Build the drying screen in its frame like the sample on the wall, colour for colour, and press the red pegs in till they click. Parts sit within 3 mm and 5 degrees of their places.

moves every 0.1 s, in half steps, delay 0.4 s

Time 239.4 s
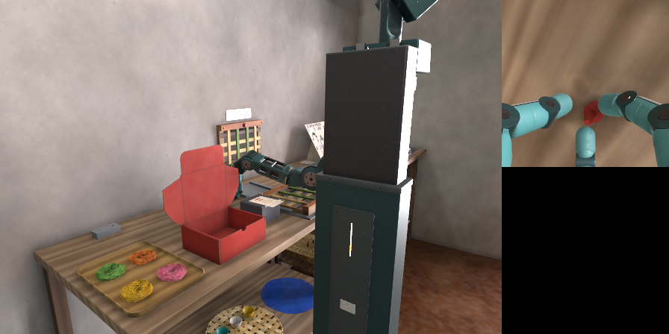C513 R471615588473593524569536437030t500476652i520511652m480512652e557577533

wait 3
R506498499
R510496500
R517496501
R522494502
R522494505
R519496508
R512498510
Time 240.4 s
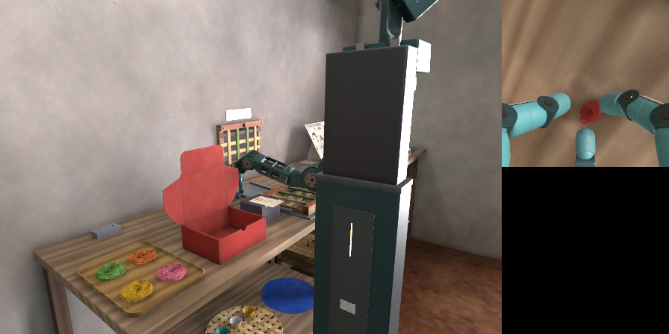C513 R473614588473593524569536437031t500476652i521512652m479512652e557578532

R505500509
R496498507
R492500506
R489500507
R488500508
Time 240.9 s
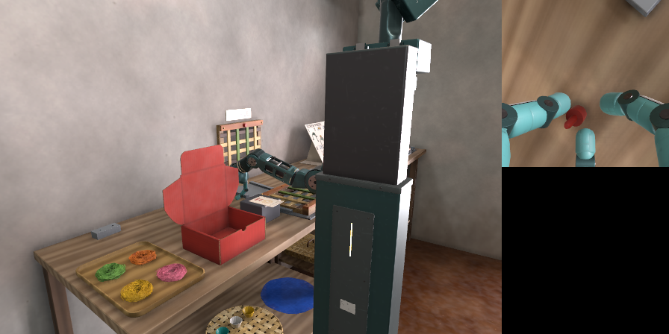C513 R477613590473593524569536437031t500476652i521512652m479512652e561580533

R487498507
R487498507
R487500507
R488500508
R489500507m499500501
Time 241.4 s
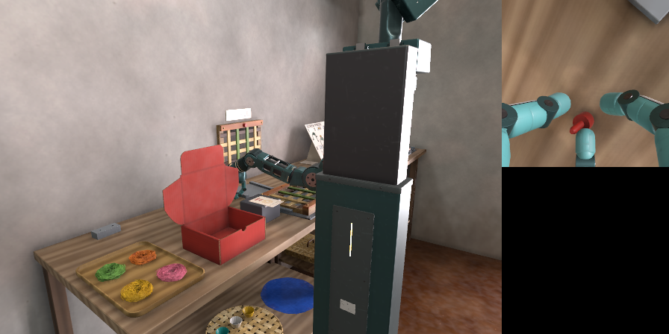C513 R474613592473593524569536437031t500476652i521512652m479512652e558577534

R489500507
R493500505
R495494503
R496488502
R499486502
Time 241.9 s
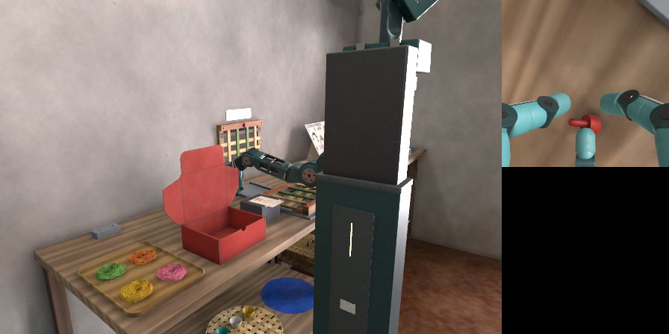C513 R471613594473593524569536437031t500476652i521512652m480512652e556574536

R500490500
hold
hold
hold
R500494503499504502500
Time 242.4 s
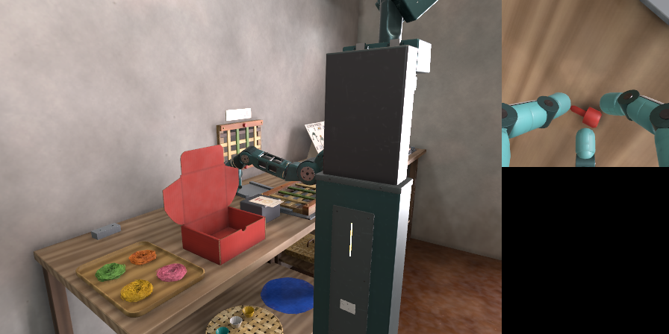C513 R470611594473593524569536437031t500476652i521512652m479512653e554573537

R501488508497510503500
R505472522494526511500
R509460536489544517500
R511454547484560523500
R512458551480572528500
R512466551478576531500
